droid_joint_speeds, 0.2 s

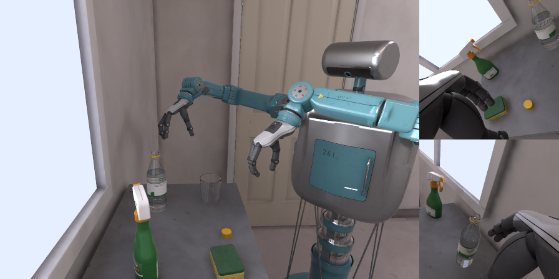R joints 57 96 -37 100 -78 56 -152, 475 -477 238, 16 39 -91, 96 -26 6, 94, tips 15 -7 124, 21 101 125, 4 101 126. L joints 110 0 -86 88 68 -82 71, 486 -109 215, 0 1 -100, -95 32 0, 46, tips 15 -18 124, 21 -77 125, 4 -79 125. Torso joints 310. Camera 1099 224 511, -72 -63 -30, -66 75 2

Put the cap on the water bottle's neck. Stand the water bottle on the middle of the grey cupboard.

[-0.12, -0.22, -0.22, -0.45, 0.21, -0.48, 0.00, 0.03, 0.000, 0.000, 0.000, 0.000, 0.000, 0.000, 0.000, 0.000, 0.000, -0.32, -0.20, -0.25, -0.53, -0.12, 0.61, -0.55, 0.61, 0.000, 0.025, -0.001, 0.000, -0.016, 0.000, 0.000, 0.002, -0.001, 0.004]
